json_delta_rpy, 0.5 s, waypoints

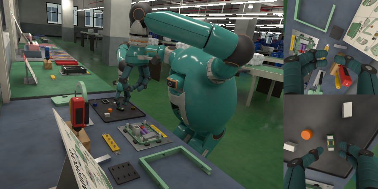R 417 -129 48, 1 -1 -100, -83 -56 0, 35, tips 0 -26 145, 12 26 147, -12 26 147. L 511 352 290, 2 0 -100, 86 50 1, 13, tips 0 15 129, 12 -14 131, -12 -14 131. Base. Camera 708 931 483, -35 -88 -31, -94 33 9

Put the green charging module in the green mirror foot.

{"right": {"position": {"x": 0.0, "y": 0.0, "z": -24.6}, "rotation": {"roll": 0.0, "pitch": 0.1, "yaw": -0.1}, "grip": 0.25, "thumb": {"thumb_x": 0.0, "thumb_y": 1.2, "thumb_z": 0.6}, "index": {"index_x": 0.0, "index_y": -2.0, "index_z": 0.3}, "middle": {"middle_x": 0.0, "middle_y": -1.1, "middle_z": -0.4}}, "left": {"position": {"x": 0.3, "y": -0.1, "z": -0.4}, "thumb": {"thumb_x": 0.0, "thumb_y": -0.4, "thumb_z": -0.6}, "index": {"index_x": 0.0, "index_y": -0.3, "index_z": 0.2}, "middle": {"middle_x": 0.0, "middle_y": -0.2, "middle_z": 0.3}}, "base": {"forward": 0.0, "left": 0.1, "turn_left": 0.0}}
